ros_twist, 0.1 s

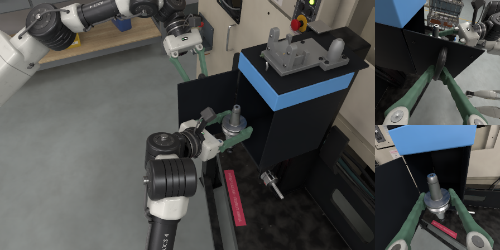R 773 -74 1394, 90 29 -31, 30 -95 0, 59. L 732 64 1418, 5 -80 -60, -100 -7 1, 15. Camera 434 -558 2048, 25 61 -75, 92 -38 0

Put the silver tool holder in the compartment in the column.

right_twist: {linear: {x: 0.133, y: 0.022, z: -0.015}, angular: {x: 0.00, y: 0.00, z: -0.20}}
right_gripper: {position: 0.049}
left_twist: {linear: {x: 0.000, y: 0.000, z: 0.000}, angular: {x: 0.00, y: 0.00, z: 0.00}}
left_gripper: {position: 0.000}
